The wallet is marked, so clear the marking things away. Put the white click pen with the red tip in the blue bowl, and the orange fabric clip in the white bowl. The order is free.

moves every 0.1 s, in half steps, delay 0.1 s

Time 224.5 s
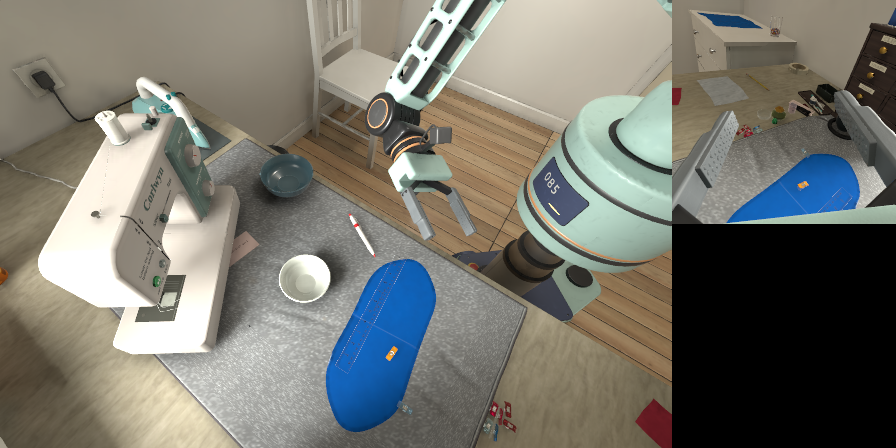C556 R545593311529512405412465468080e578508388

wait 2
R496502498503502498500
R492508495507504496500
R487516489512508493500
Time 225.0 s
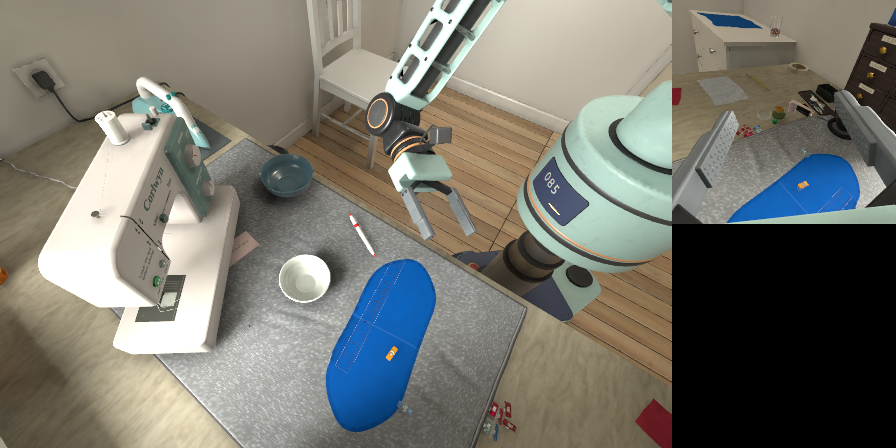C556 R545593311529512405412465469080e578508388

R480524486516514488500e499500494
R474530483521518485500e500498493
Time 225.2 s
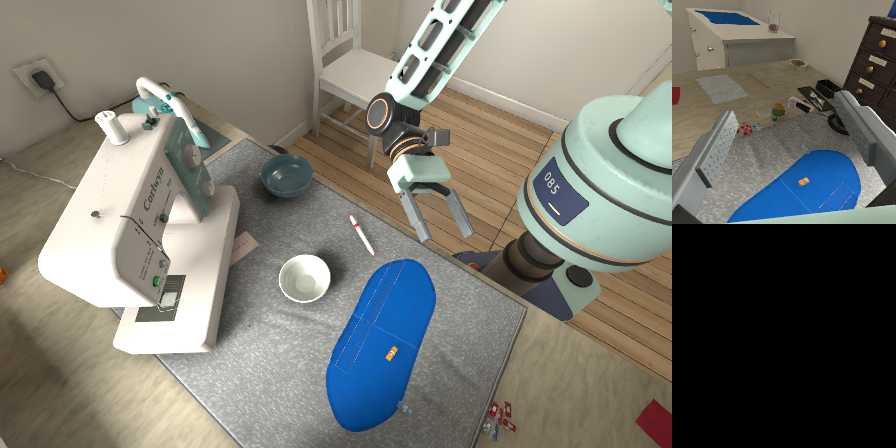C556 R544594311528515405411468469080e577507387

R465536481525524480500e500496493
R458544481529528478500e501494486
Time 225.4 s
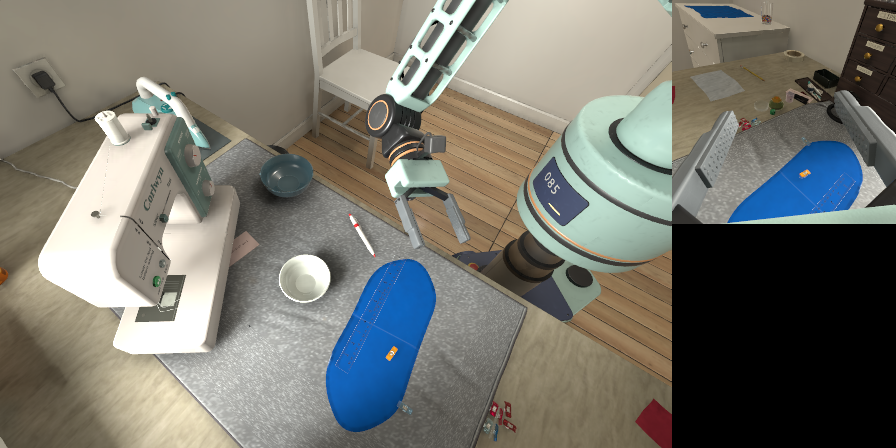C556 R542597309524519405408473472080e577507387

R454550481533534473500e501494483
R447556485535540469500e501494478
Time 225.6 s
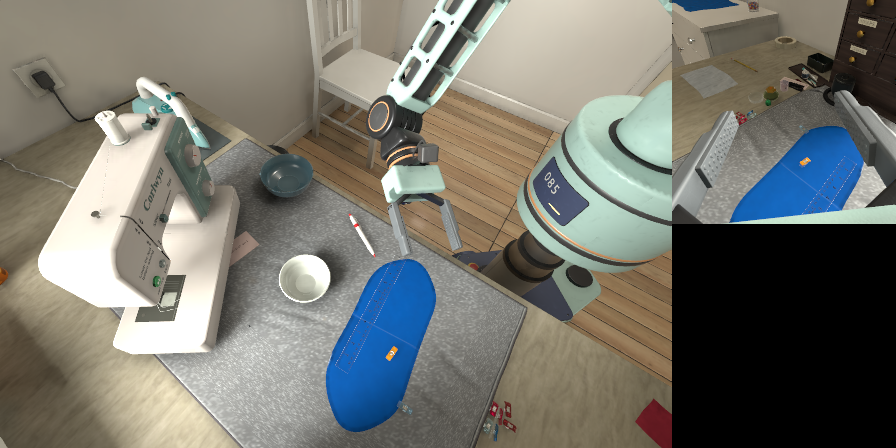C556 R539600307518525405404481477080e577507386

R443558490538546466500e503492477
R440562497539552465500e502490476
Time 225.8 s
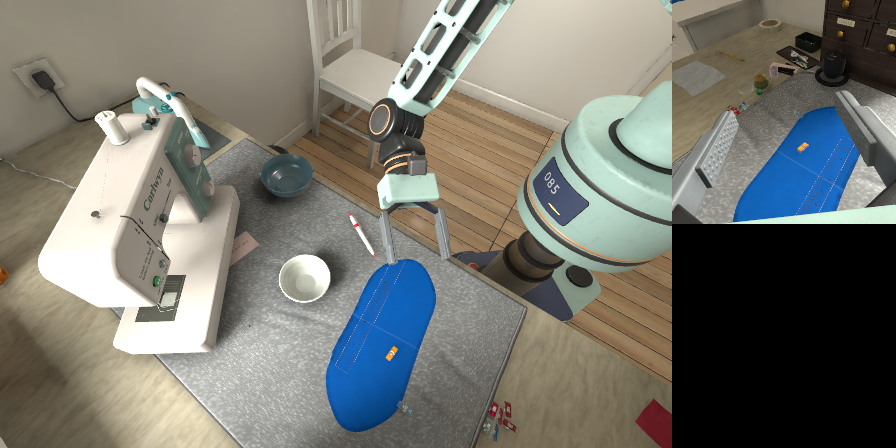C556 R535605306510534406401492486080e577507384

R438564502538558463500e503490475
R437566512540564462500e502490473
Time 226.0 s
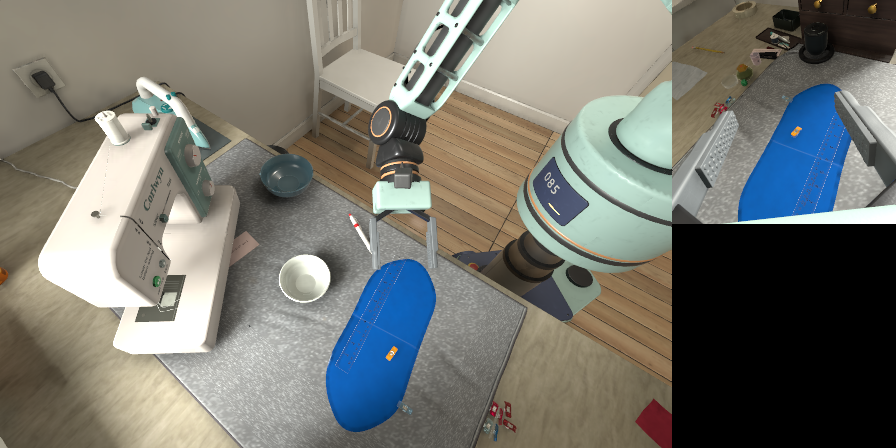C556 R529610305501544410400503500080e578506382

R439564523539570460500e504490472
R442562532537576461500e506488471
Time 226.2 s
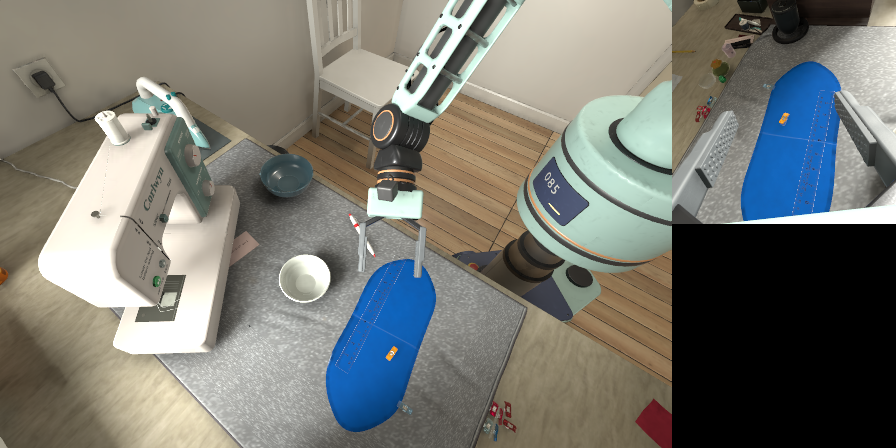C556 R524616306491554416403513519080e578505380

R447558544536580462500e505490469
R453554554532584464500e505488469
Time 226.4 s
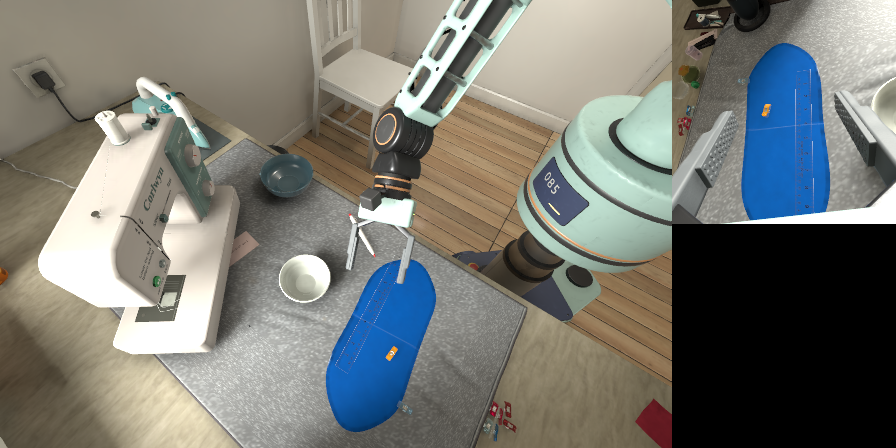C556 R517623309478567429415522547080e578504376

R458546563531588467500e505490469
R465542570529592471500e504492472
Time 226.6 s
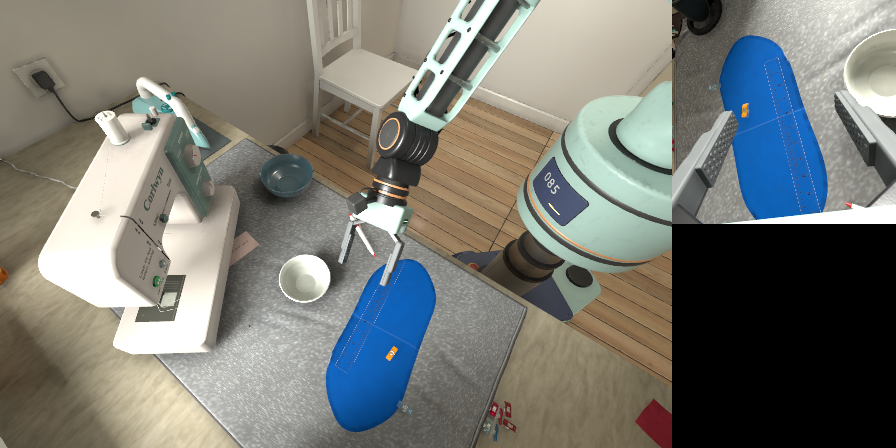C556 R513627314470576443432525569080e579503373

R469538577527596475500e502500476
R475536583524598478500e496508481
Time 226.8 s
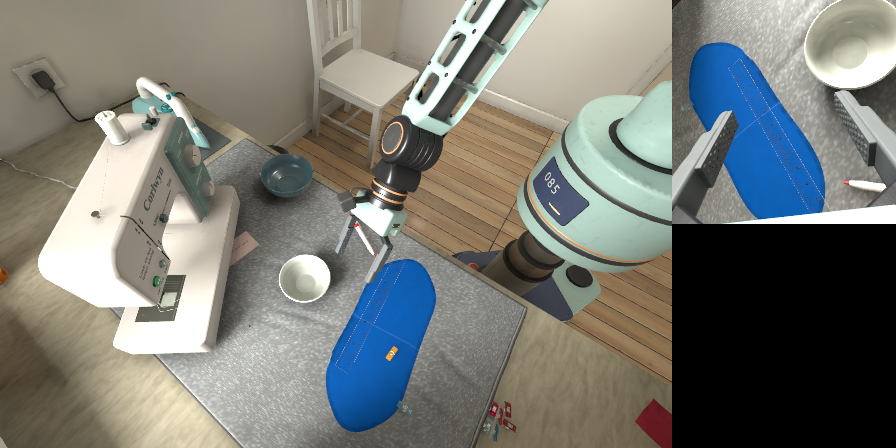C556 R511630318465582454449524582080e579503372

R483532585522598482500e492514484
R491528585520598486500e490516487
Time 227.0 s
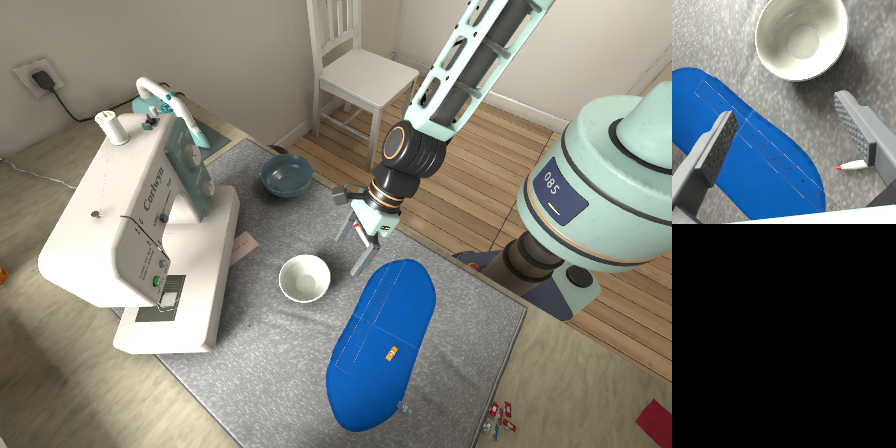C556 R508633325460587472476520595080e579503371

R499522580518594491500e491518485
R510514578517590494500e490518487
